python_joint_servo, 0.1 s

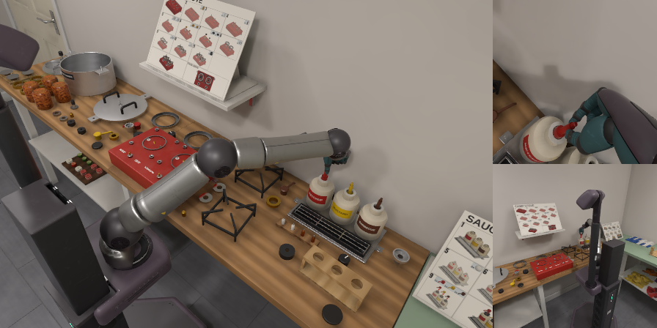R joints 40 50 14 46 21 59 -55, 682 -303 180, 5 1 -100, 96 26 5, 0, tips 15 36 124, 17 57 125, 7 45 63, -10 43 56, -22 42 50. Torso joints 616. Base. Camera -199 -621 942, 60 46 -65, 64 -77 5
arm.servo_j([0.703, 0.865, 0.249, 0.796, 0.361, 1.035, -0.963])
arm.gripper.move(0.000)
arm.move_thumb(0.015, 0.036, 0.124)
arm.move_index(0.017, 0.057, 0.125)
arm.move_middle(0.007, 0.045, 0.063)
arm.move_ring(-0.010, 0.043, 0.056)
arm.move_little(-0.022, 0.042, 0.050)
torso.move(0.616)
base.move(0.000, 0.000, 0.000)

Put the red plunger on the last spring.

arm.servo_j([0.708, 0.860, 0.253, 0.828, 0.365, 1.005, -0.979])
arm.move_thumb(0.018, 0.051, 0.118)
arm.move_index(0.019, 0.042, 0.119)
arm.move_middle(0.007, 0.045, 0.062)
arm.move_ring(-0.010, 0.043, 0.055)
arm.move_little(-0.021, 0.041, 0.051)
